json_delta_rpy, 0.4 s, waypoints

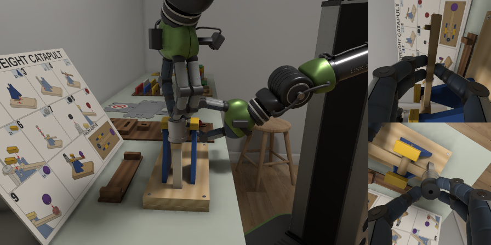R 601 14 941, 0 0 -100, 14 99 0, 20, tips 0 -19 145, 12 17 146, -12 18 147. L 509 -83 879, 76 -64 -4, -3 2 -100, 5, tips 0 12 145, 12 -10 147, -12 -10 147. Base. Camera 868 399 1069, -56 -77 -31, -81 59 0

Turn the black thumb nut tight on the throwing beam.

{"right": {"position": {"x": 1.1, "y": 0.8, "z": -0.3}, "rotation": {"roll": 0.3, "pitch": 0.2, "yaw": 43.2}, "grip": 0.22, "thumb": {"thumb_x": 0.0, "thumb_y": -3.0, "thumb_z": 0.0}, "index": {"index_x": 0.0, "index_y": 3.6, "index_z": 0.3}, "middle": {"middle_x": 0.0, "middle_y": 3.9, "middle_z": 0.0}}, "left": {"position": {"x": -0.3, "y": -0.3, "z": 0.1}, "rotation": {"roll": 0.0, "pitch": 0.1, "yaw": 0.0}, "grip": 0.00, "thumb": {"thumb_x": 0.0, "thumb_y": -10.0, "thumb_z": -4.3}, "index": {"index_x": 0.0, "index_y": 8.8, "index_z": -3.7}, "middle": {"middle_x": 0.0, "middle_y": 9.9, "middle_z": -4.0}}, "base": {"forward": -0.1, "left": 0.0, "turn_left": 0.0}}
